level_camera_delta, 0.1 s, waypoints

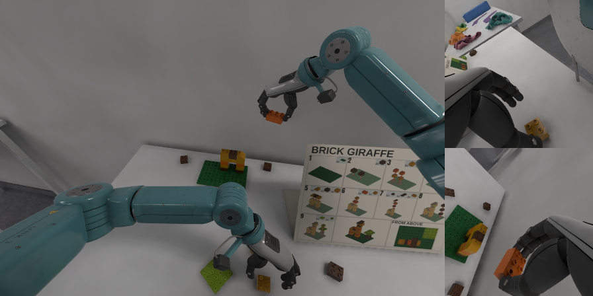R 157 276 455, 12 97 20, -87 0 50, 41, tips 15 18 124, 21 75 125, 4 75 125. L 107 502 105, -5 97 -24, -98 0 19, 62, tips 15 -8 124, 21 -85 126, 4 -85 126. Base. Head 2 42. Camera 573, 0 67 74, 100 0 0

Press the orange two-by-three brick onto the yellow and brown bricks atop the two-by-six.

R414553526500482500486t503533490i499479494m500486496 L500500500500500500501t500500500i500500500m500500500 B500500500 E500500
